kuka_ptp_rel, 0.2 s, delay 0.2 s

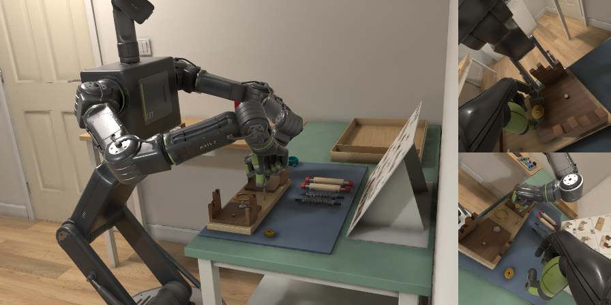R joints 68 40 -53 74 100 -89 -61, 531 -202 158, -1 0 -100, -1 100 0, 13, tips 17 27 107, 17 66 108, 6 43 74, -10 40 66, -22 39 59. L joints 73 11 -83 67 105 -107 -120, 419 39 56, 0 0 -100, 100 1 0, 8, tips -1 -31 124, 31 -63 126, 7 -44 70, -10 -42 62, -21 -41 56. Torso joints 406. Base. Camera 927 -1214 608, -41 85 -31, 91 41 -9

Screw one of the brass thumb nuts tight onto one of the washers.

L: GRIP(14.9)
L: SET_thumb({thumb_x 2.4, thumb_y -4.6, thumb_z -0.7})
L: SET_index({index_x -1.4, index_y 4.0, index_z -1.1})
